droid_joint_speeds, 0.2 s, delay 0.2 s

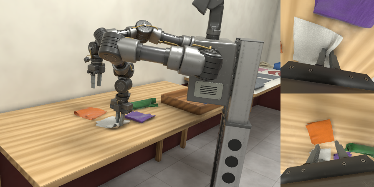R joints 106 -12 -128 45 -71 40 -20, 646 -38 964, 0 0 -100, -20 -98 0, 49. L joints 98 9 -123 109 -57 -6 78, 460 93 814, 6 -2 -100, -94 32 -7, 15. Torso joints 702. Base. Camera 116 1292 1346, 19 -94 -28, -97 -22 7

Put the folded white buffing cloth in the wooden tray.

[0.00, 0.00, 0.00, 0.00, 0.00, 0.00, 0.00, 0.56, 0.00, -0.01, 0.00, -0.04, 0.00, 0.01, -0.03, 0.93, 0.000, 0.000, 0.000, 0.00]
